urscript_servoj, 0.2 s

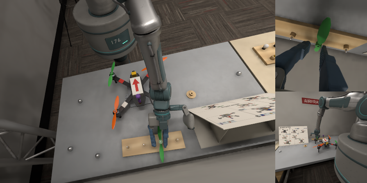R joints -2 72 88 42 -31 -18, 763 -60 44, 66 -32 -67, 44 90 0, 33. Torso joints 338. Base. Camera 790 -118 684, -45 10 -89, 45 89 -12
servoj([-0.0354, 1.2568, 1.5334, 0.7310, -0.5427, -0.3064])
rq_move(161)
set_torso([0.338])
set_base([0.000, 0.000, 0.0000])

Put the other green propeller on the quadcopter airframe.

servoj([-0.0307, 1.2622, 1.5310, 0.7182, -0.5444, -0.2978])
set_base([0.000, 0.000, 0.0001])
